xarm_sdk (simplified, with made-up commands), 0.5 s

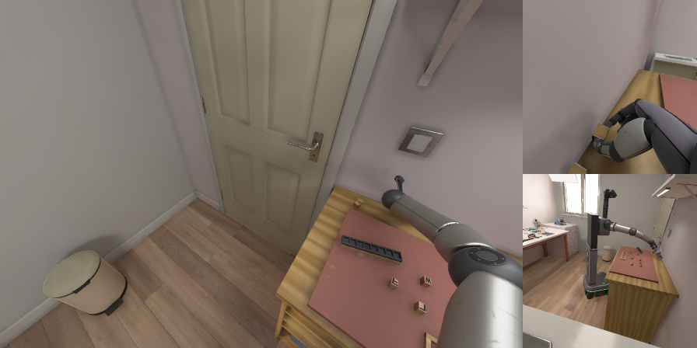R 579 -571 886, 56 -35 -75, -53 -85 0, 11, tips 13 23 104, 13 55 105, 6 37 55, -8 35 49. Base. Head 0 40. Camera 136 -3 1443, 76 0 -64, 0 -100 0
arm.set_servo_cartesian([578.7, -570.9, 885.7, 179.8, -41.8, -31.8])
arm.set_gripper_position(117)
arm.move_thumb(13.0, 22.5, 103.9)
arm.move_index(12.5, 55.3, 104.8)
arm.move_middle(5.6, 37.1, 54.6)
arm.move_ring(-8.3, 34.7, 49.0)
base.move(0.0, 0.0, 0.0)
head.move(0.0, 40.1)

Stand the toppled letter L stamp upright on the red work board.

arm.set_servo_cartesian([534.7, -572.2, 924.9, 179.7, -41.7, -28.7])
arm.set_gripper_position(0)
arm.move_thumb(12.8, 27.4, 102.4)
arm.move_index(13.5, 49.3, 103.8)
arm.move_middle(5.6, 37.1, 54.5)
arm.move_ring(-8.3, 35.7, 48.0)
base.move(-0.1, 0.0, 0.0)
head.move(0.1, 40.1)
